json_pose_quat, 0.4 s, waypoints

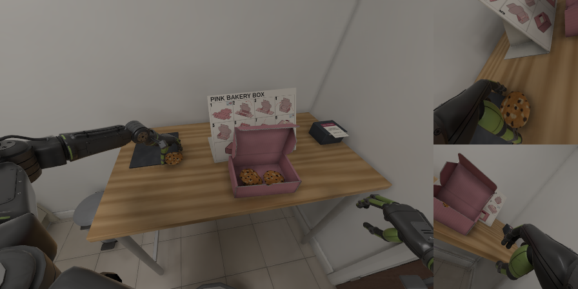R 412 -313 987, 52 13 -85, 82 22 53, 35, tips 15 22 124, 24 72 125, 7 71 125, -10 40 67, -21 39 60. L 544 379 890, -1 0 -100, -96 26 1, 96, tips 15 9 124, 24 -102 125, 6 -102 125, -10 -40 67, -21 -39 60. Base. Head 17 42. Camera 102 25 1430, 71 22 -67, 29 -96 0
{"right": {"position": [0.412, -0.313, 0.987], "rotation": [0.172, 0.584, 0.762, 0.218], "gripper": 0.035, "thumb": [0.015, 0.022, 0.124], "index": [0.024, 0.072, 0.125], "middle": [0.007, 0.071, 0.125], "ring": [-0.010, 0.040, 0.067], "little": [-0.021, 0.039, 0.060]}, "left": {"position": [0.544, 0.379, 0.890], "rotation": [0.003, 0.607, -0.795, -0.001], "gripper": 0.096, "thumb": [0.015, 0.009, 0.124], "index": [0.024, -0.102, 0.125], "middle": [0.006, -0.102, 0.125], "ring": [-0.010, -0.040, 0.067], "little": [-0.021, -0.039, 0.060]}, "base": [0.000, 0.000, 0.000], "head": [0.295, 0.733]}

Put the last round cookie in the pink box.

{"right": {"position": [0.412, -0.313, 0.986], "rotation": [0.172, 0.584, 0.762, 0.219], "ring": [-0.010, 0.041, 0.067], "little": [-0.021, 0.039, 0.059]}, "left": {"position": [0.541, 0.372, 0.886], "rotation": [0.004, 0.591, -0.807, -0.001], "gripper": 0.093, "thumb": [0.015, 0.003, 0.124], "index": [0.024, -0.097, 0.125], "middle": [0.006, -0.097, 0.125]}}
